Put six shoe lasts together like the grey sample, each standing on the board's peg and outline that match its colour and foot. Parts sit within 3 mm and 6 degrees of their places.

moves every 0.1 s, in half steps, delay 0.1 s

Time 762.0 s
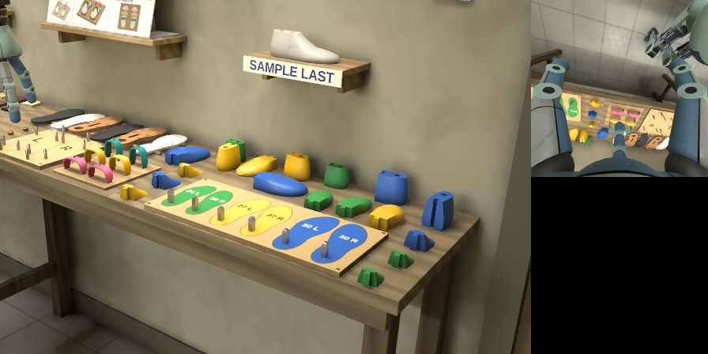C520 R379574540501600500439501579142t500418647i571541647m429541647e304496580

hold
R500494500
R500480500e498482499
R500464500e498464496
R502456501e498456496
R500458500e498460496
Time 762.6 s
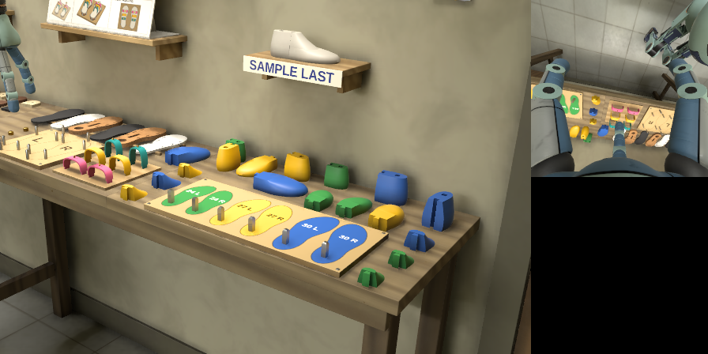C520 R379568540501600500439501579142t500418647i571541647m429541647e303493579

R500464500e499462497
R500478500e501470498
hold
hold
hold
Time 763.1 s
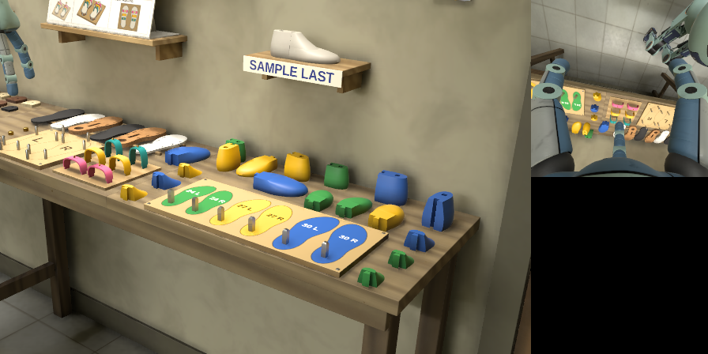C520 R379562540500600500439501579142t500418647i571541647m429541647e303484579

hold
hold
hold
B500498500
B501496501
B501494502
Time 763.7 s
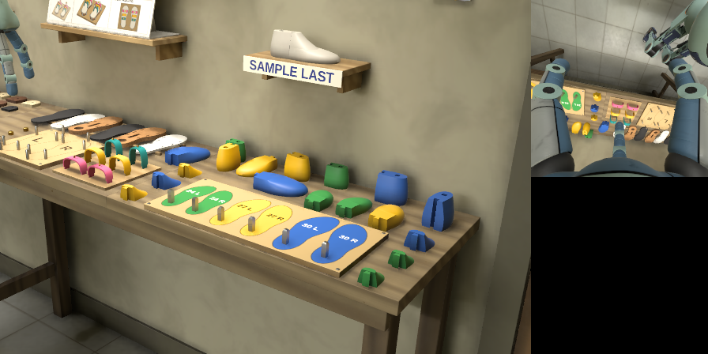C520 R379562539501600500439501579142t500418647i571541647m429541647e303484578

B501492502
B502490502
B502488503
B503486503
B503485504
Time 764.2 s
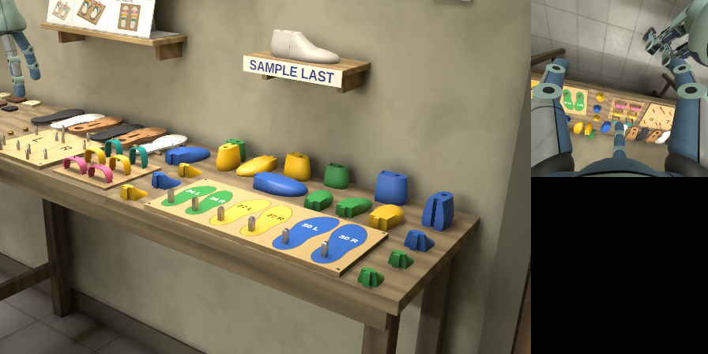C520 R384562537501600500438501578142t500418647i571541647m429541647e307484575

B503483504
B503481504
B504479505
B504477506
B505476506
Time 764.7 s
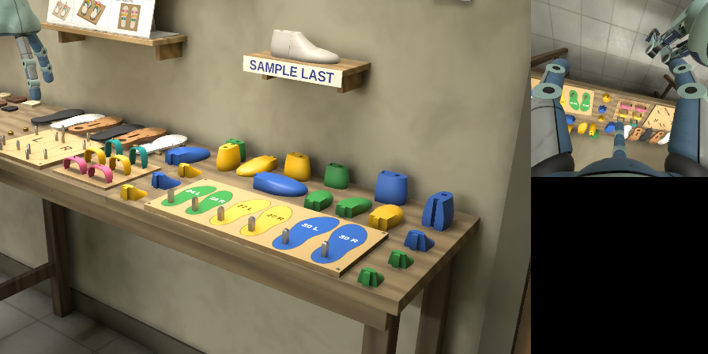C520 R392562531501600500436501577142t500418647i571541647m429541647e314484569

B505474506
B505473506
B505471507
B505470507
B506469507
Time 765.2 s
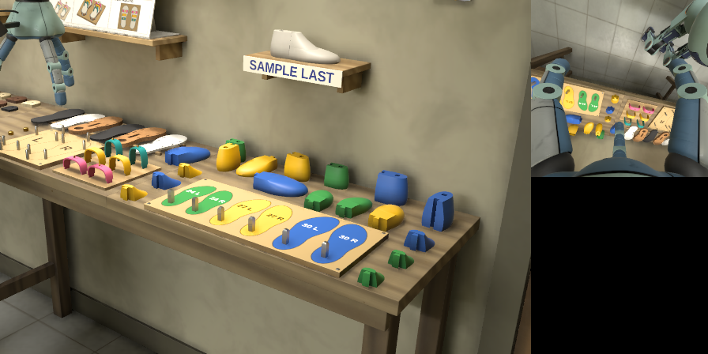C520 R407562523501600500434501575142t500418647i571541647m429541647e328484558

B506468508
B506466508
B507465508
B507464508
B507463509
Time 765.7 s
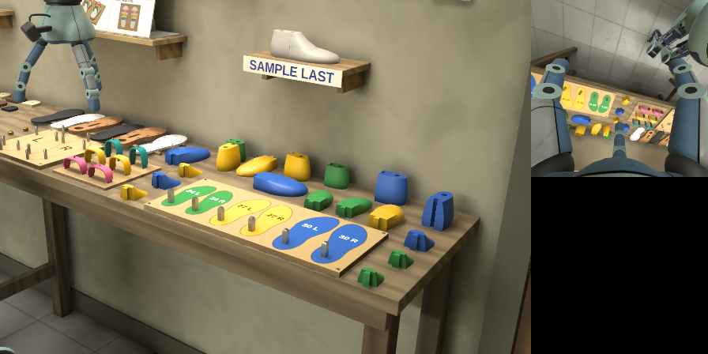C520 R421562515501600500432501574142t500418647i571541647m429541647e340484549

B507463509
B507462509
B507461509
B507461509
B507461510
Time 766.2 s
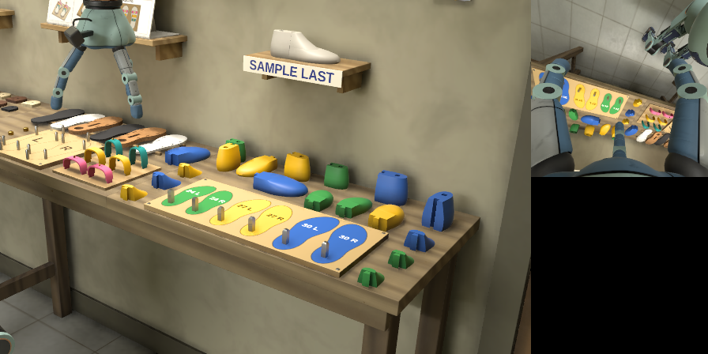C520 R439562506501600500430501571142t500418647i571541647m429541647e357484537

B508460510
B508460509
B508459509
B507459510
B507460510
